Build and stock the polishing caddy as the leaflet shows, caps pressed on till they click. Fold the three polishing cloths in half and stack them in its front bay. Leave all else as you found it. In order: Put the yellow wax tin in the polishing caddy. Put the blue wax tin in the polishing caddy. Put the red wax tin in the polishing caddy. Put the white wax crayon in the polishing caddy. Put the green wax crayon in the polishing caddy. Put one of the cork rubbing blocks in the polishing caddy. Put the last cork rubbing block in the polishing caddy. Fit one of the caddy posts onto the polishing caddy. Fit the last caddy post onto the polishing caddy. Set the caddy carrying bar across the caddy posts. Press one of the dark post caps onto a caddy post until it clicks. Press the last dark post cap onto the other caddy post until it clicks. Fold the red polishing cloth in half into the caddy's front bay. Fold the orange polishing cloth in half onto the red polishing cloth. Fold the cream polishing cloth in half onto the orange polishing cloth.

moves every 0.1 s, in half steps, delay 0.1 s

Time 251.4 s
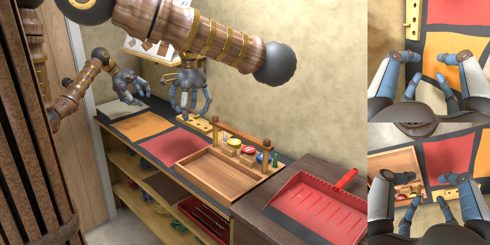C527 R498628526498600504528496596080t500446679i545500679m500545679r455500679e550556432 L438644602552584519500522402064t500542679i541500678m500459679r458500679e365620497

R478516506501492501500t500503499i495500499m500495499r505500499 L511504480505526510500
R479516508501492501500t500507497i486500496m500486496r514500496 L512506478505526510500
R479518508503492500500t500502500i499500500m500499500r501500500 L513506480503524508500
R480520506503492500500t500508499i494500498m500493498r507500498 L515506481504524507500
R480520506501494501500t500499501i506500502m500507502r493500502 L516504480504526507500
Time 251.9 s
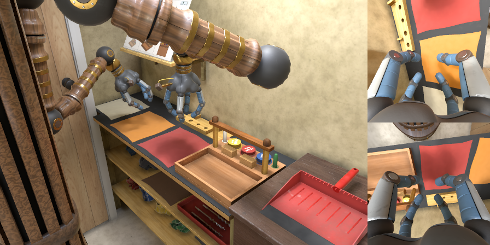C527 R492633529497600506521495598060t500457678i537500677m500536678r464500678e548559435 L441646596548587510475525406064t500542679i541500678m500459679r458500679e366620500

R483520506501494501500t500501500i501500500m500502500r498500500 L516504480503526508500
R485522508501494501500t500499501i505500502m500506502r494500502 L516504480503526508500
R485522508501494501500m500503501r497500501e493506510 L516506480504526507500
R485524505503494500500e493506510 L516506480504526507500
R487524505503496500500 L516504480505524510500
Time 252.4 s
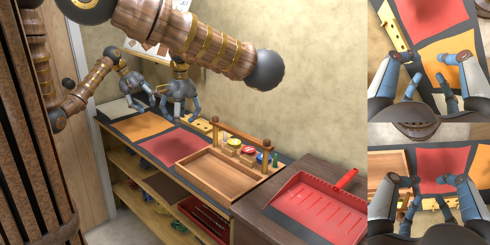C527 R488639532495600506515495599064t500458679i541500679m500541679r459500679e545561438 L446648591544590502451526417064t500542679i541500678m500459679r458500679e369620503

R489524503501496501500r499500500 L515504478505524510500
R492526503 L516504477504526507500
R494528500 L518506478504526507500
R496528499500498500500 L516506480504524507500
R499526499 L516506480504526507500
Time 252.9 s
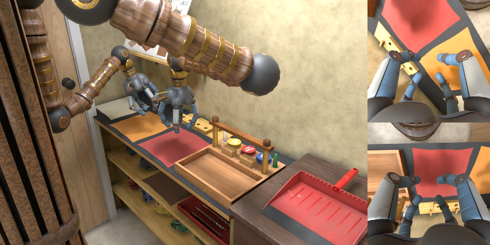C527 R486647533495600507512494599064t500458679i541500679m500541679r458500679e543565439 L450650585536593497430525433064t500542679i541500678m500459679r458500679e372621505

R500526500 L516506480503526508500
R503528500 L518508478503524508500
R503528500e496506499 L516508477504526507500
R503528500e496504502 L516508477506526508500
R503526500 L518510478506524508500
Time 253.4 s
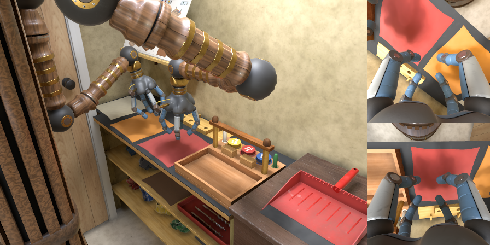C527 R487655533495600506512494599064t500458679i541500679m500541679r458500679e541568439 L455652580528596493414522453064t500542679i541500678m500459679r458500679e375621507

R503526500 L518512478504524507500
R504526501 L518512478503526508500
R504526501 L519514477503526508500
R507528501 L519516477504526507500
R507528501 L517516475504526507500
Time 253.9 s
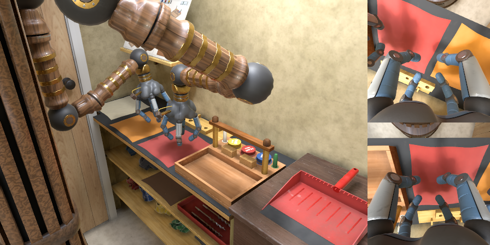C527 R488663534494600506512494599064t500458679i541500679m500541679r458500679e539570439 L460656574519598491404516476064t500542679i541500678m500459679r458500679e378620509

R506526503 L519518474504526507500
R506524503 L520526475506524508500
R509524503e497504503 L520534475504524507500
R509522503e499502504 L520542478503522506500
R509518503 L518546484503516506500
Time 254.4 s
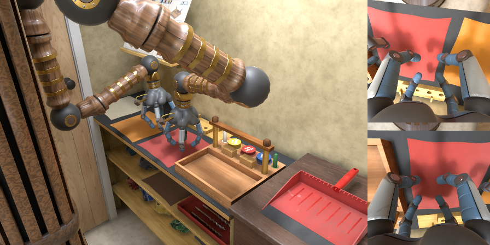C527 R490670535494600506512494599064t500458679i541500679m500541679r458500679e537573440 L465664568510599492400510500064t500542679i541500678m500459679r458500679e380620509

R506514500 L515542487504512504500
R503510500 L510532490503510503500
R503508500 L504522493501508501500
R500506500 L504514496
hold
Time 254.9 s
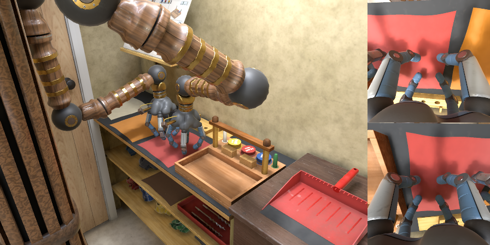C527 R492674536495600507512494599064t500458679i541500679m500541679r458500679e537574440 L468674565505600493401506511064t500542679i541500678m500459679r458500679e381620509

hold
R499498499
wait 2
R499500499 L499502499
hold
R499502499 L500502497500502500500
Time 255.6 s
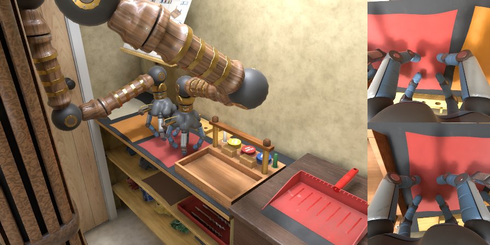C527 R492674536495600507512494599064t500458679i541500679m500541679r458500679e536574440 L469675565505600493401506511064t500542679i541500678m500459679r458500679e381620509

L500502497
hold
R499500499 L499500499
R499502499 L499502499
L499502499
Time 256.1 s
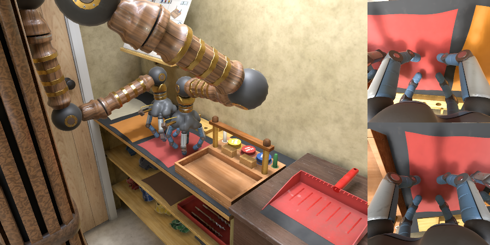C527 R492675536495600507512494599064t500458679i541500679m500541679r458500679e536574440 L469675565505600493401506512064t500542679i541500678m500459679r458500679e381620509

hold
R499500499 L499500499
R499502499 L499502499
hold
L499500499
R499500499 L499500499
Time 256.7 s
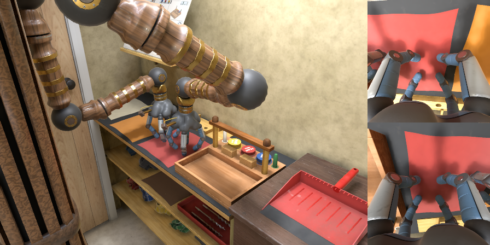C527 R492676536495600507512494599064t500458679i541500679m500541679r458500679e536575440 L469676565505600493401506512064t500542679i541500678m500459679r458500679e381620509

L499502499
R499500499
hold
hold
R499500499
R500504500 L500502497
